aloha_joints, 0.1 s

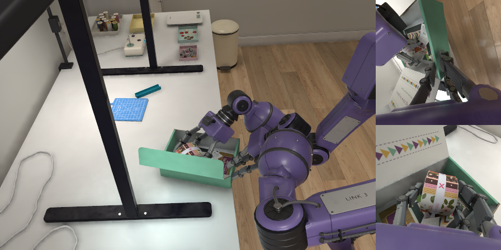R joints 48 12 22 116 30 -88 155, 662 -194 51, 68 34 -65, 45 -89 0, 82. L joints 109 35 -84 124 -144 91 9, 519 -125 71, 61 -17 -78, -75 21 -63, 15. Torso joints 317. Camera 628 599 896, 3 -75 -66, -100 0 -6
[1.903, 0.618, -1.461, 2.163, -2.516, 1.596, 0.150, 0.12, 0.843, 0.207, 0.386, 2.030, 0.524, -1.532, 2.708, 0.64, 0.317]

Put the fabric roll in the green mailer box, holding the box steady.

[1.903, 0.618, -1.462, 2.164, -2.519, 1.596, 0.151, 0.10, 0.843, 0.211, 0.392, 2.049, 0.530, -1.553, 2.715, 0.64, 0.317]
